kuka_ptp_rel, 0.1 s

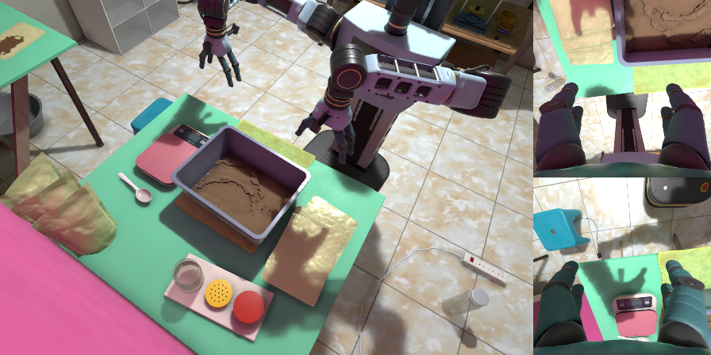R joints 144 78 -125 105 104 -104 -64, 409 -396 150, 0 0 -100, 0 100 0, 112, tips 19 -66 131, 19 66 131, -19 66 131, -19 -66 131. L joints 126 16 -105 72 -56 97 -36, 488 53 224, 0 0 -100, 0 -100 0, 112, tips 19 66 131, 19 -66 131, -19 -66 131, -19 66 131. Torso joints 457. Base. Camera 995 240 828, -45 -31 -84, -63 77 5

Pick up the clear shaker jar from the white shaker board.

R: PTP_REL {A1 0.09, A2 -0.01, A3 0.09, A4 -0.15, A5 0.13, A6 -0.21, A7 -0.09}
L: PTP_REL {A1 0.01, A2 -0.18, A3 0.02, A4 -0.21, A5 0.08, A6 0.18, A7 -0.03}
